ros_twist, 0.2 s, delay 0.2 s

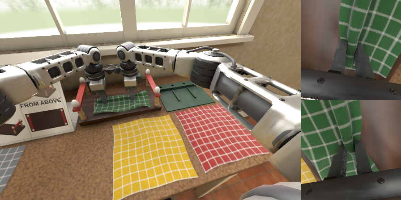R 563 -80 40, -2 0 -100, 99 -17 -2, 16. L 578 49 40, -1 -1 -100, -100 8 1, 16. Base. Head -18 42. Camera 118 -26 408, 71 -23 -67, -31 -95 0

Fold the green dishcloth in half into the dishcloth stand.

right_twist: {linear: {x: -0.002, y: 0.001, z: 0.001}, angular: {x: 0.00, y: 0.00, z: 0.00}}
right_gripper: {position: 0.016}
left_twist: {linear: {x: -0.001, y: 0.002, z: 0.002}, angular: {x: 0.00, y: 0.00, z: 0.00}}
left_gripper: {position: 0.015}
cmd_vel: {linear: {x: 0.000, y: 0.000}, angular: {z: 0.00}}
head: {pan: 0.00, tilt: 0.00}
